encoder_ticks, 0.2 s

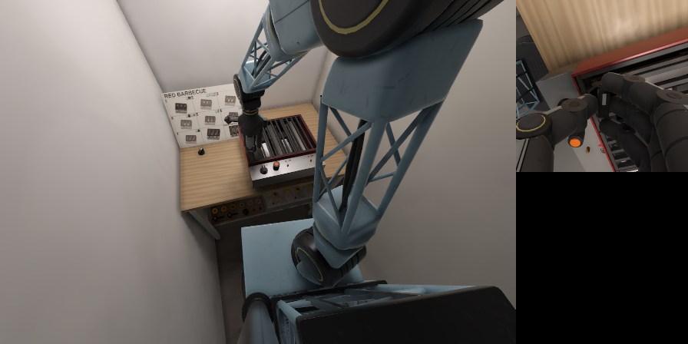R joints -26 12 -8 123 2 46 30, 528 155 203, -2 -1 -100, 97 -24 -2, 10, tips 0 -16 175, 30 8 175, 0 17 179, -30 8 175. Torso joints 496. Base. Camera 9 195 794, 53 -7 -84, -13 -99 0
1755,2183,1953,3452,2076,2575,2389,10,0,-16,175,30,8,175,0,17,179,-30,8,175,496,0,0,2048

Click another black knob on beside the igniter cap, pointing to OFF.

1753,2154,1903,3493,2075,2570,2592,0,0,-7,171,30,8,176,0,5,175,-30,8,175,496,0,0,2048
